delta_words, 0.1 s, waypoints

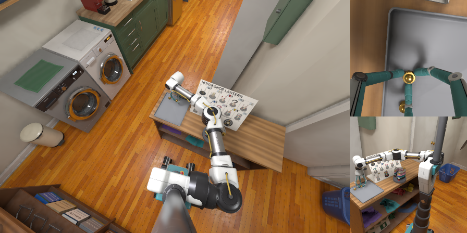R 15 998 618, 0 100 0, -72 0 -69, 23, tips 0 -16 199, 16 9 199, -17 9 199. Base. Camera 1013, 0 91 42, 100 0 0

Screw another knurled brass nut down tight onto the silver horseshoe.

R up 1 near 1 cw 1 close 18t500508497i490494496m510494496 B500500500
